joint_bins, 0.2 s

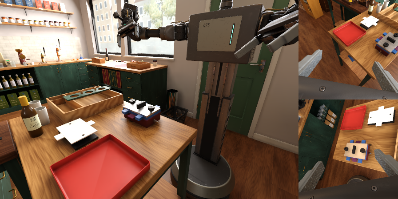R joints 83 82 -48 123 -69 21 -54, 469 -370 403, 49 57 -66, 42 -82 -39, 110. L joints 81 61 -57 132 -65 -14 -76, 533 230 360, 64 -50 -59, -72 -66 -22, 110. Torso joints 870. Camera 1011 279 382, -68 -62 -38, -67 74 -2

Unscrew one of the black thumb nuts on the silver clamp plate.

127 124 126 127 124 124 146 162 129 127 128 128 127 127 129 255 128
